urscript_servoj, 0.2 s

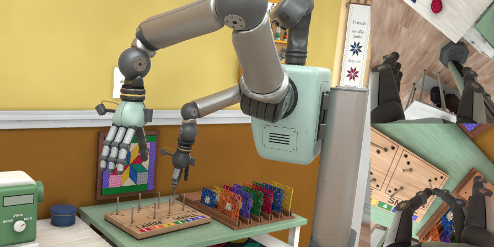R joints 87 48 -108 102 -66 -18 -138, 543 -282 123, 19 -6 -98, 17 -98 10, 1, tips 0 -10 145, 23 87 141, 0 8 147, -23 87 141. L joints 12 124 -7 130 -71 29 -141, 341 444 383, 0 0 -100, 0 -100 0, 126, tips 0 76 145, 23 -74 147, 0 -74 147, -23 -74 147. Torso joints 828. Base. Camera -208 1371 635, 40 -91 -14, -91 -41 8
servoj([1.5114, 0.8429, -1.8910, 1.7777, -1.1478, -0.3075, -2.4137]) # right
rq_move(254) # right
set_thumb([0.000, -0.010, 0.145]) # right
set_index([0.023, 0.087, 0.141]) # right
set_middle([0.000, 0.008, 0.147]) # right
set_ring([-0.023, 0.087, 0.141]) # right
servoj([0.2027, 2.1695, -0.1301, 2.2624, -1.2439, 0.5070, -2.4668]) # left
rq_move(0) # left
set_thumb([0.000, 0.076, 0.145]) # left
set_index([0.023, -0.074, 0.147]) # left
set_middle([0.000, -0.074, 0.147]) # left
set_ring([-0.023, -0.074, 0.147]) # left
set_torso([0.828])
set_base([0.000, 0.000, 0.0000])

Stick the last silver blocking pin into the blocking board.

servoj([1.5104, 0.8460, -1.8917, 1.7790, -1.1463, -0.3086, -2.4156]) # right
rq_move(255) # right
set_thumb([0.000, -0.001, 0.142]) # right
set_middle([0.000, -0.005, 0.141]) # right
set_base([0.000, 0.000, 0.0002])
